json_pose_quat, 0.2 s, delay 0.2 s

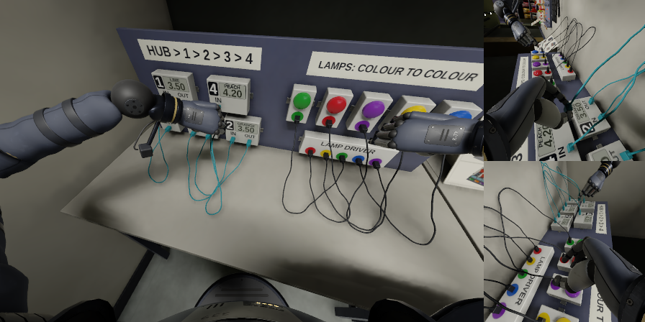R 425 -348 1058, 72 -18 -67, 25 97 1, 18, tips 15 24 124, 15 70 125, 7 44 74, -10 41 66, -21 39 60. L 527 71 1024, 70 -25 -67, 33 94 -1, 5, tips 16 -32 124, 17 -58 126, 7 -45 63, -10 -42 56, -22 -42 51. Base. Head 0 48. Camera 129 0 1322, 67 0 -74, 0 -100 0
{"right": {"position": [0.425, -0.348, 1.058], "rotation": [0.403, 0.118, 0.906, -0.049], "gripper": 0.018, "thumb": [0.015, 0.024, 0.124], "index": [0.015, 0.070, 0.125], "middle": [0.007, 0.044, 0.074], "ring": [-0.010, 0.041, 0.066], "little": [-0.021, 0.039, 0.060]}, "left": {"position": [0.527, 0.071, 1.024], "rotation": [0.401, 0.152, 0.900, -0.072], "gripper": 0.005, "thumb": [0.016, -0.032, 0.124], "index": [0.017, -0.058, 0.126], "middle": [0.007, -0.045, 0.063], "ring": [-0.010, -0.042, 0.056], "little": [-0.022, -0.042, 0.051]}, "base": [0.000, 0.000, 0.000], "head": [0.001, 0.838]}

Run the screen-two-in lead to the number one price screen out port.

{"right": {"index": [0.015, 0.069, 0.126], "middle": [0.007, 0.044, 0.075], "ring": [-0.010, 0.041, 0.065]}, "left": {"position": [0.570, 0.161, 1.039], "rotation": [0.404, 0.132, 0.903, -0.061], "gripper": 0.000, "thumb": [0.018, -0.050, 0.118], "index": [0.019, -0.041, 0.119], "little": [-0.021, -0.041, 0.051]}}
